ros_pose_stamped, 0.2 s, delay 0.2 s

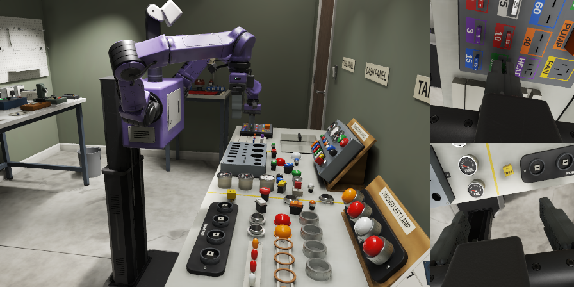R 430 -310 304, 0 0 -100, 0 -100 0, 94. L 429 502 61, 0 0 -100, 100 0 0, 4. Base. Camera 535 -1384 520, -16 94 -29, 99 17 1
right_pose: {position: {x: 0.4305, y: -0.3103, z: 0.3039}, orientation: {x: 1.000, y: 0.000, z: 0.000, w: 0.000}}
right_gripper: {position: 0.0940}
left_pose: {position: {x: 0.4286, y: 0.5016, z: 0.0606}, orientation: {x: -0.706, y: -0.708, z: 0.001, w: 0.001}}
left_gripper: {position: 0.0039}
base: {forward: 0.0000, left: 0.0000, turn_left: 0.000}

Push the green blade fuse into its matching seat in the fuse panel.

right_pose: {position: {x: 0.4304, y: -0.3105, z: 0.3039}, orientation: {x: 1.000, y: 0.000, z: 0.000, w: 0.000}}
left_pose: {position: {x: 0.4287, y: 0.5016, z: 0.0478}, orientation: {x: -0.707, y: -0.708, z: 0.000, w: 0.000}}
left_gripper: {position: 0.0000}
base: {forward: 0.0001, left: 0.0000, turn_left: 0.000}
